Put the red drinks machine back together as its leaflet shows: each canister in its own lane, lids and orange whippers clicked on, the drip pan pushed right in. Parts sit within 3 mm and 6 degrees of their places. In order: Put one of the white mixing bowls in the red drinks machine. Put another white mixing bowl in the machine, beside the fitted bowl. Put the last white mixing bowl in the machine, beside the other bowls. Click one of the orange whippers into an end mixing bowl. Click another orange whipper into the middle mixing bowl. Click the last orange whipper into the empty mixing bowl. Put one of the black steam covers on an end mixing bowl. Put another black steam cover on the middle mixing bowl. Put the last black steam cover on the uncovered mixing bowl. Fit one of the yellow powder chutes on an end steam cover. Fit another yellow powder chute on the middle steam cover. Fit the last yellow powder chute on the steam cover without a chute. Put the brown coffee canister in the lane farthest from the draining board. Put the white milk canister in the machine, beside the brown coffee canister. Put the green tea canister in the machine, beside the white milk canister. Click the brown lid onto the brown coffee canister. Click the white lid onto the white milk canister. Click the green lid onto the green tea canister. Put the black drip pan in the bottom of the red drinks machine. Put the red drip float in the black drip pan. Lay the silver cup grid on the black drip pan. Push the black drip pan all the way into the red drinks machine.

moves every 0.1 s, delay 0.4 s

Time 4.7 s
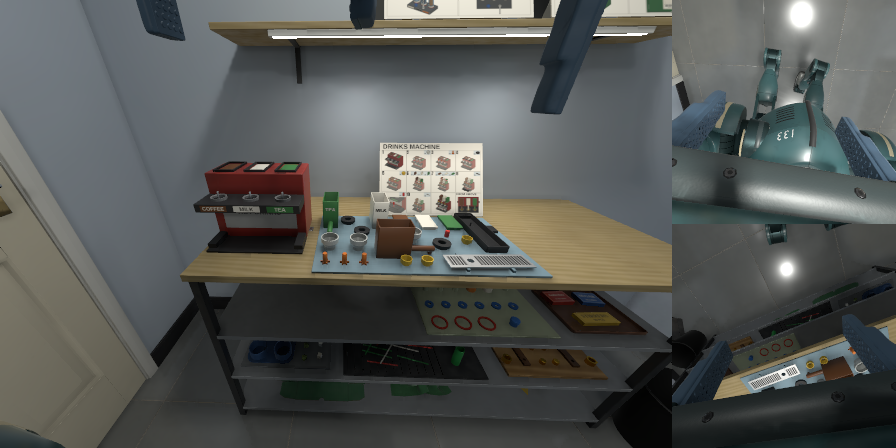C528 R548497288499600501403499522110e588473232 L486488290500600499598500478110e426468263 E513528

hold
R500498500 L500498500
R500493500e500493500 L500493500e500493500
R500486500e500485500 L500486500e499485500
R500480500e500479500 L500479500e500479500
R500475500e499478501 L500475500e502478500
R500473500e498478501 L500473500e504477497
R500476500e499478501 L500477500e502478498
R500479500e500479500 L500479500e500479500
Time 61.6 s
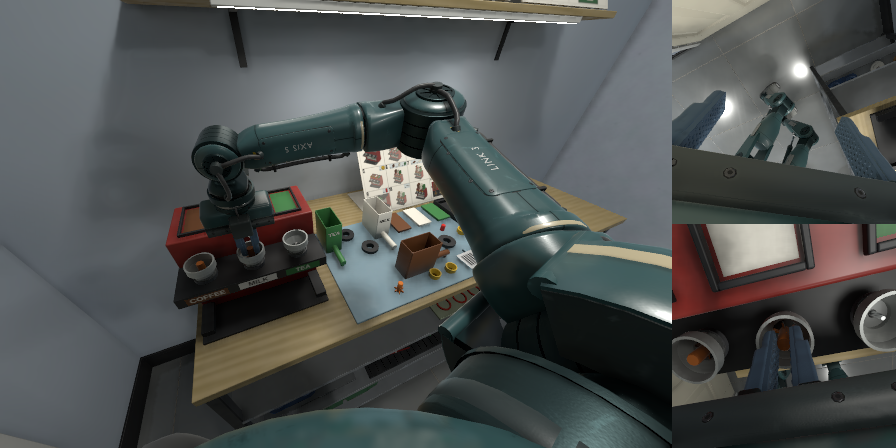C538 R453580334492599512593503538012e531519338 L371545236501600500528500596110e378521169 E466538

R500509500
R500501500
R500497500
R500496500
hold
hold
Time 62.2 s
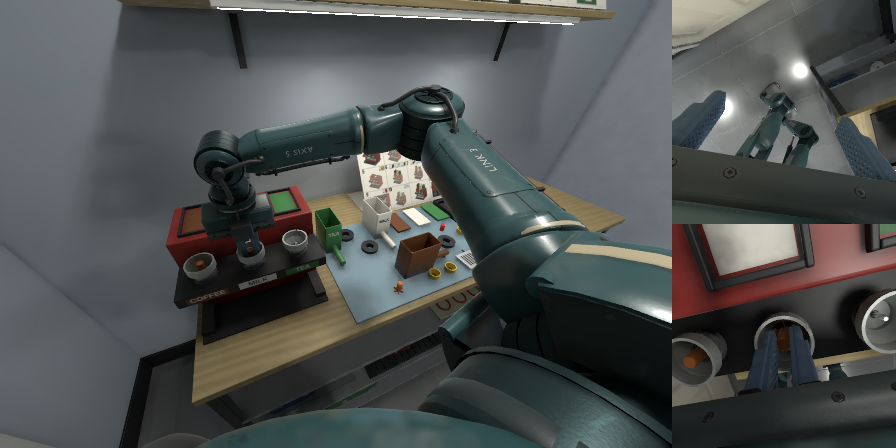C538 R453581334492599513593503537012e531519338 L371545236501600500528500596110e378521169 E466538

hold
R499498500
R499500500500500500510
R500500500500500500505
hold
hold
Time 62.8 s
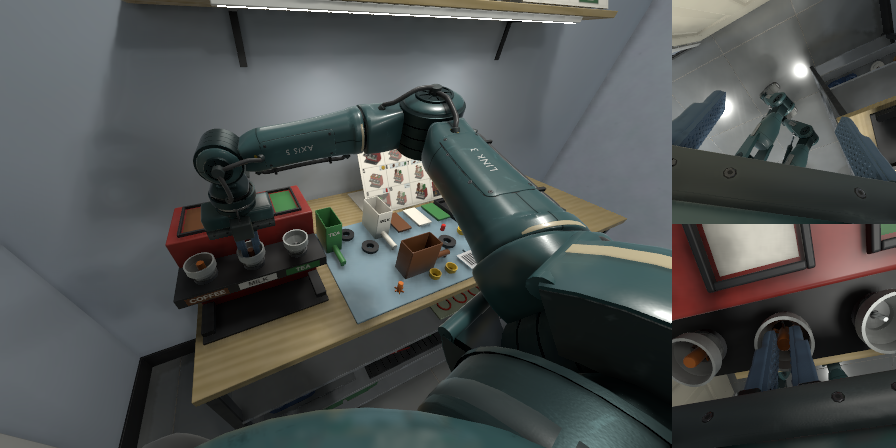C538 R453580334492599512593503538012e532519338 L371544236501600500528500596110e378521168 E466538

R500498500
R500484500
R501470500500501500500
R510469501500505500500
R521479502500511499509
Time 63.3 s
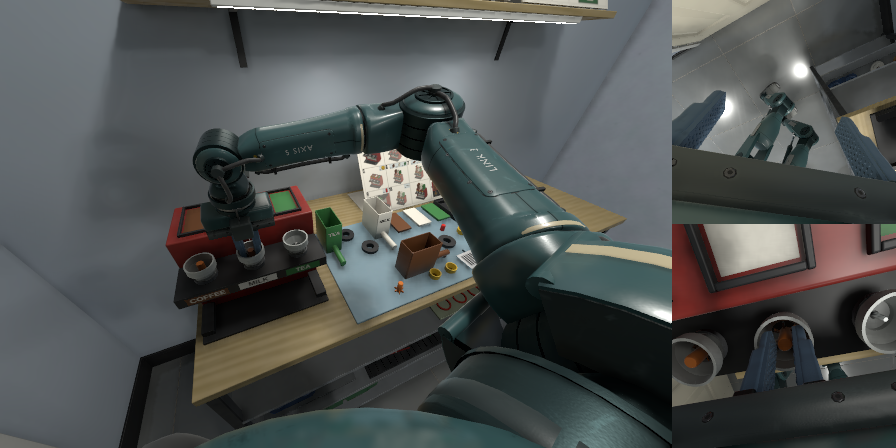C538 R453580334492599512593503538017e531519338 L371545236501600500528500596110e378521168 E466538

R531492504500516499500e526493500
R536503504500518500500e530497500
R538508505500519500500e532501500
R537509504500520499500e531503500
R537509504500520499500e531504499
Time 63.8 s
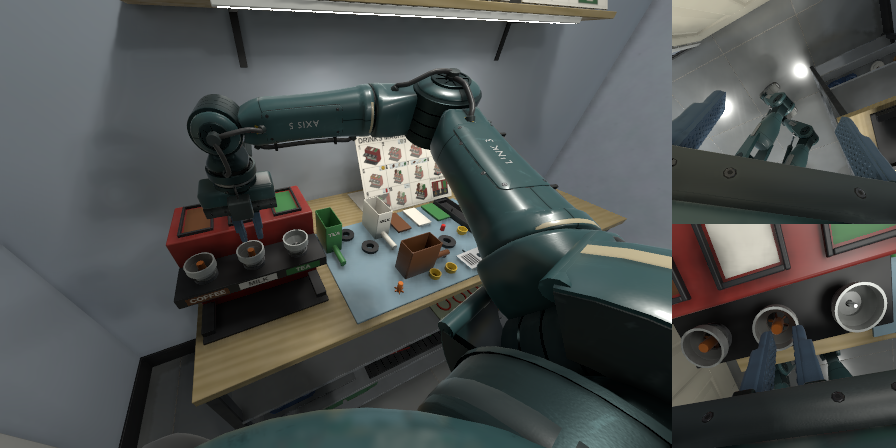C538 R459569334494599513596502527026e538513337 L371545236501600500528500596110e378521168 E466538

R537509504500519499500e532506498
R537509504499519499500e532506496
R537509504499519499500
R537508504500519500500
R537509504500519500500
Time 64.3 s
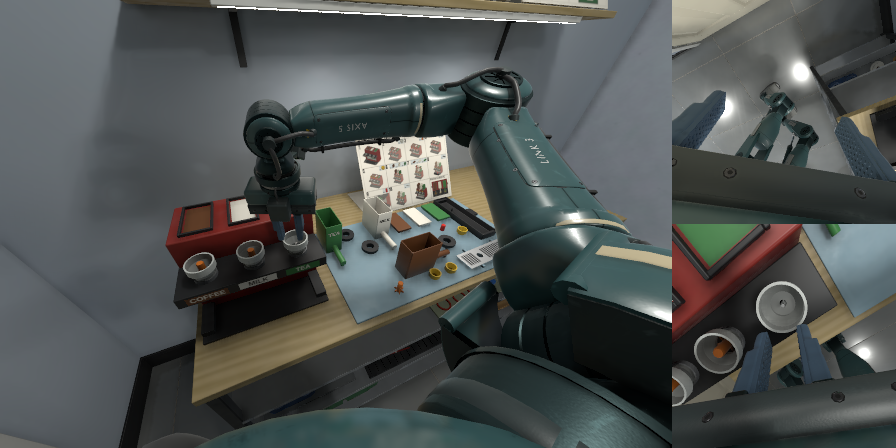C538 R479573337499599514600502492026e556515336 L371545236501600500528500596110e378521168 E466538

R538510504500520499500
R537511504500519499500
R537512503500519499500
R537514503500519499500
R537516504500520499500
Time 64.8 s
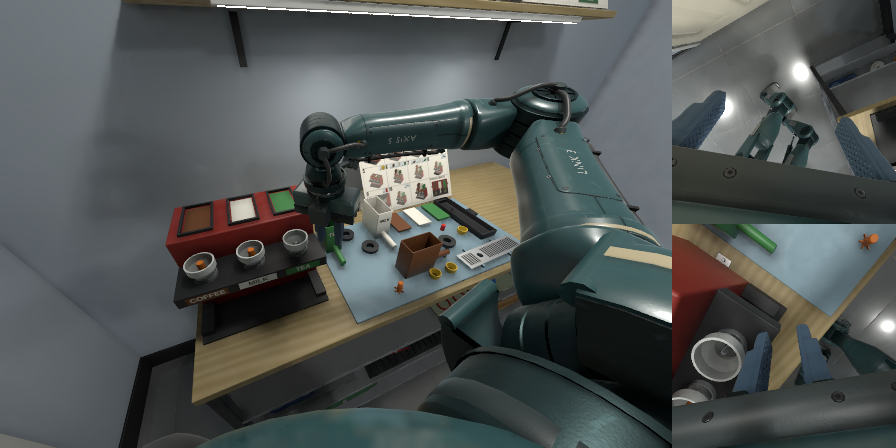C538 R499577339504599512591502458026e573520332 L371544236501600500528500596110e378521169 E466538

R537517504500519499500
R537520503500519499500
R538525503500519499500
R537529503500519499500
R534532503500518500500
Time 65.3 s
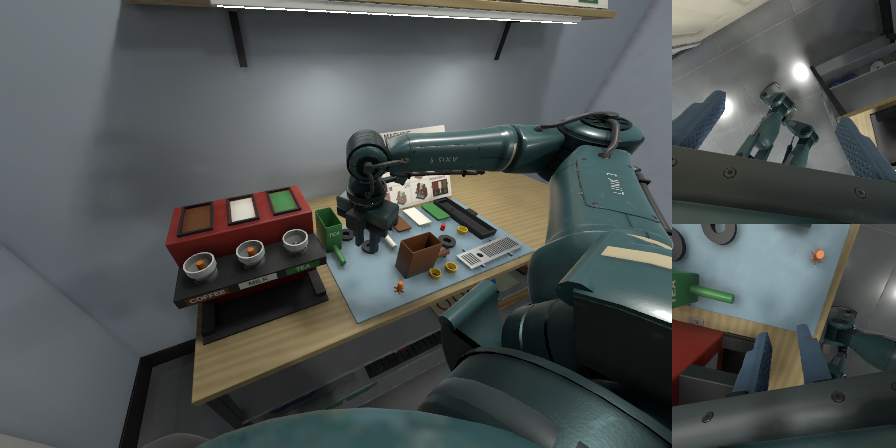C538 R518585341509599510570501429026e589528325 L371544236501600500528500596110e378521168 E466538

R526533502500513500500
R516530501500508499500
R507518501500504499500
R502506500
hold
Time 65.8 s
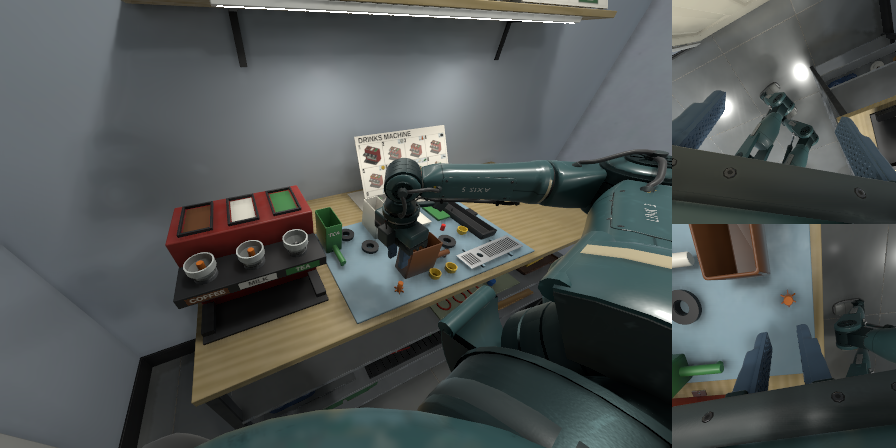C538 R537599342512599506542500409026e601536314 L371544236501600500528500596110e378521169 E466538

R500500500
R500502500
R501512500501500501500
R501521501501500502500
R501523501
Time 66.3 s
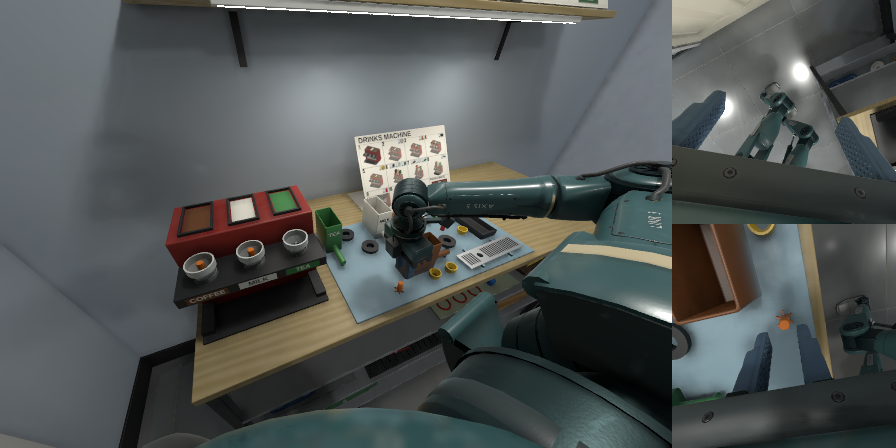C538 R540606343514599505538499407026e601537314 L371544236501600500528500596110e378521169 E466538

R500521500
R500519499
R500517500
R500511500
hold
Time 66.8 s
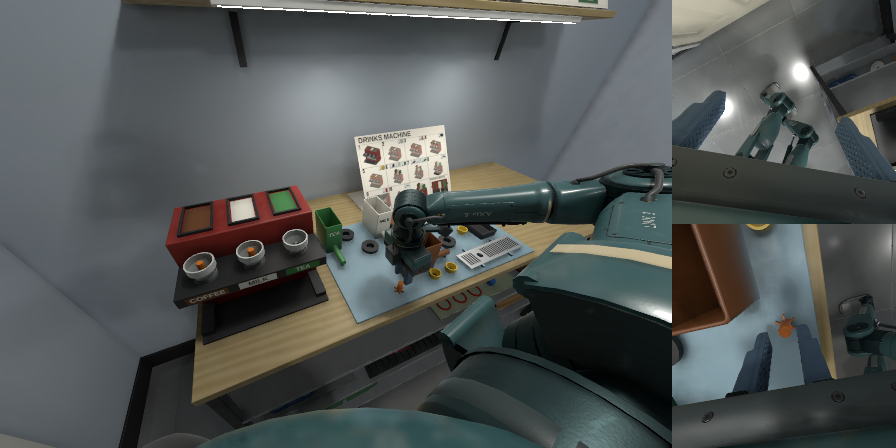C538 R540614343512599506537501407026e601538314 L371544236501600500528500596110e378521168 E466538

R500500500
R500499500500500500474
hold
R500500500
hold
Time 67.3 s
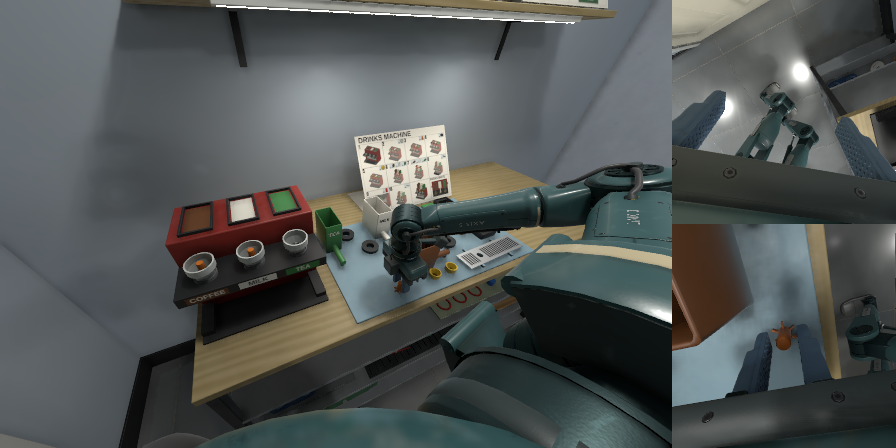C538 R540620343512599506537501407026e600538316 L371544236501600500528500596110e378521169 E466538

hold
hold
R500498500
R500489500
R500479500
R500474500
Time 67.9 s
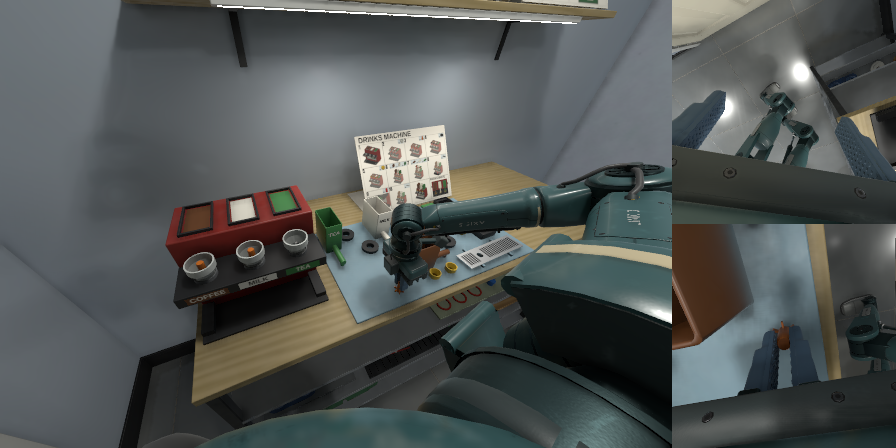C538 R540620343512599506537501407012e600538316 L371544236501600500528500596110e378521169 E466538

R500476501
R500485500
hold
hold
hold
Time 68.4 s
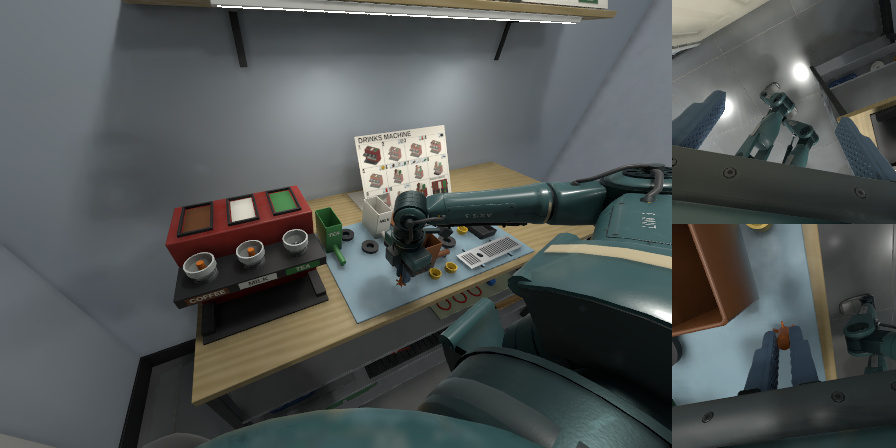C538 R540610343512599506538501407012e602538313 L371544236501600500528500596110e378521169 E466538

hold
R488485501500492500500
R476470501500484500500
R471462500500480500500
R471464500500480500500e482486516
R471465500500480500500
R472466501500480500500
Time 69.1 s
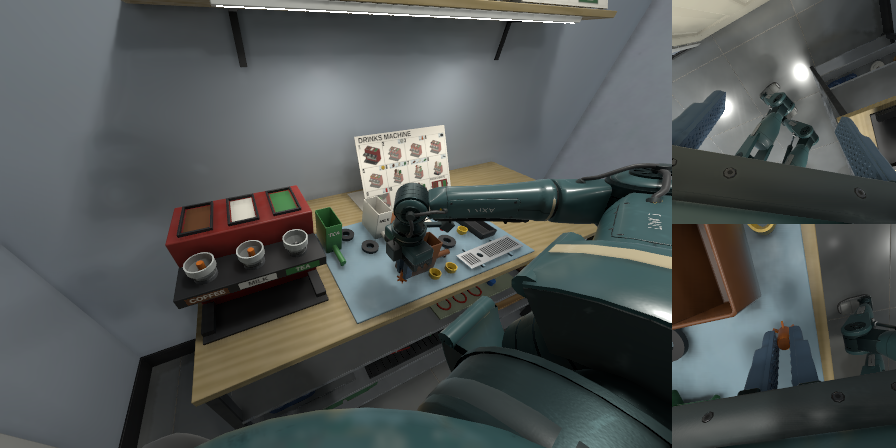C538 R537604343511599507545501410012e600536315 L371544236501600500528500596110e378521168 E466538

R472468500500480500500
R471470500500481500500
R471472500500481500500
R471474501500480500500
R472478500500480500500
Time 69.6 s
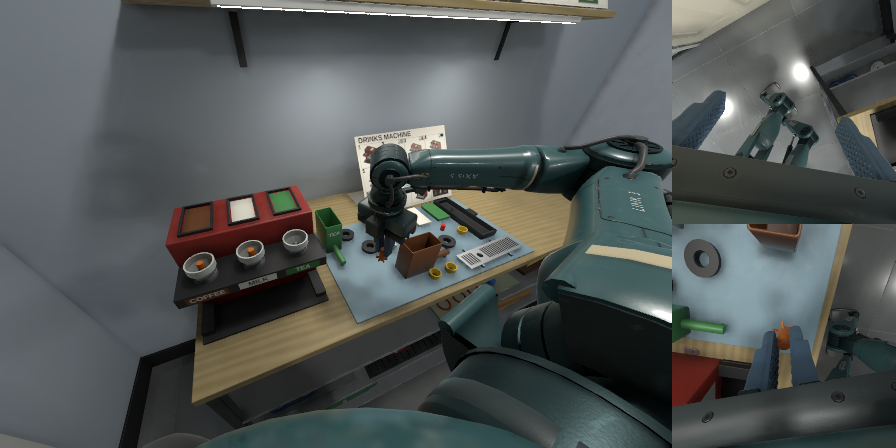C538 R522586343508599511574501433012e590529324 L371544236501600500528500596110e378521169 E466538

R472480500500480500500e477483509
R472483500500481500500
R471485500501481500500
R471490500500481500500
R471494500500480500500
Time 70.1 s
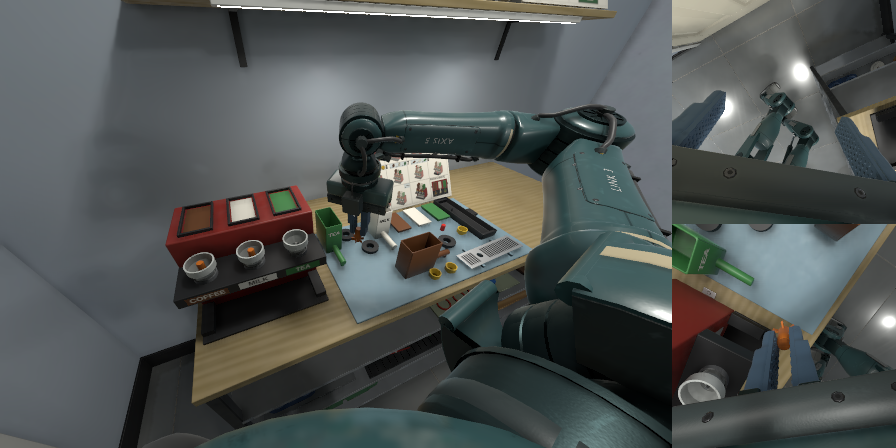C538 R507572343504599513593501463012e578521330 L371544236501600500528500596110e378521169 E466538

R472497500500480500500
R472499499500481500500
R472500499500481501500
R472502500500481501500
R475508500501482500500
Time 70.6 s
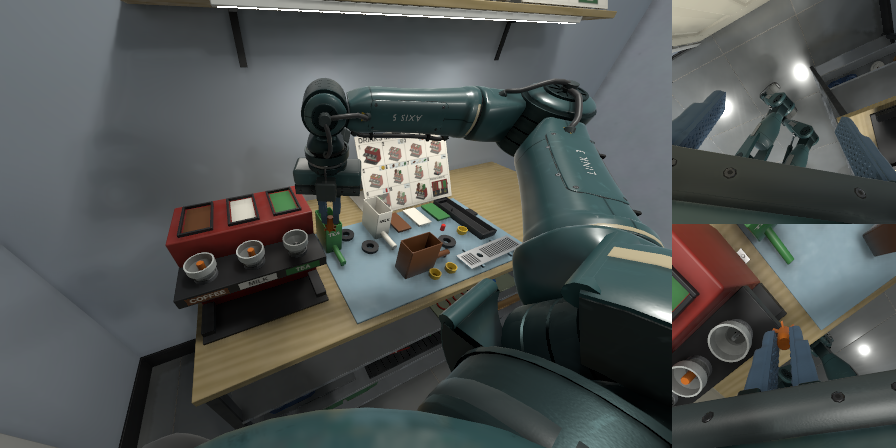C538 R492566343500599515600500499012e566516334 L371544236501600500528500596110e378521168 E466538

R478513499501485500500
R487510499500491500500
hold
hold
hold
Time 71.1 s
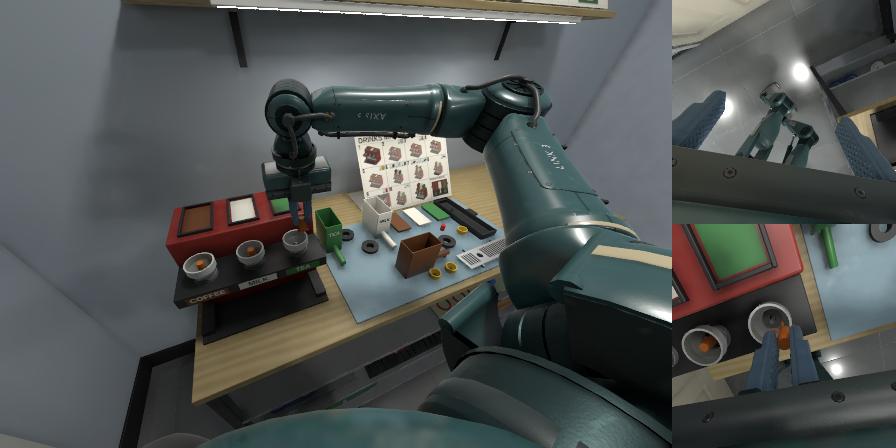C538 R478568343495599514595500532012e555517337 L371544236501600500528500596110e378521168 E466538

hold
R500503501
R500506501
R500510501
R500512501
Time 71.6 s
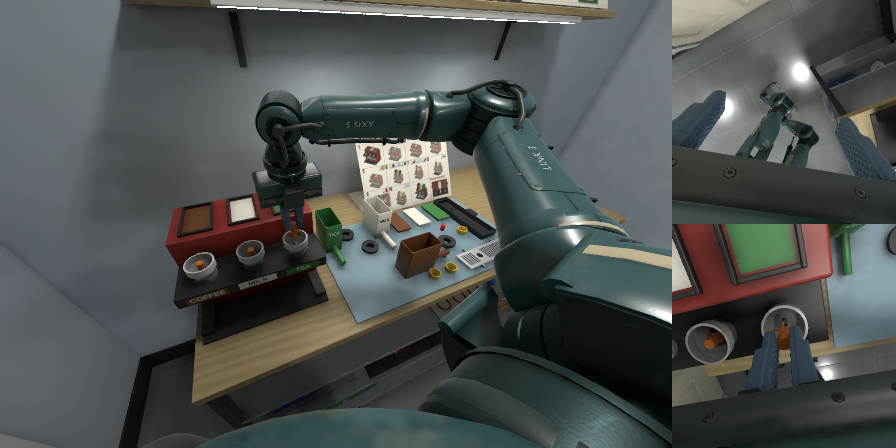C538 R475570342494599514593500537012e554517337 L371544236501600500528500596110e378521168 E466538

R500514500e500501500
R500514500e500501500
R500513499e500504501
R500513500
R500512500
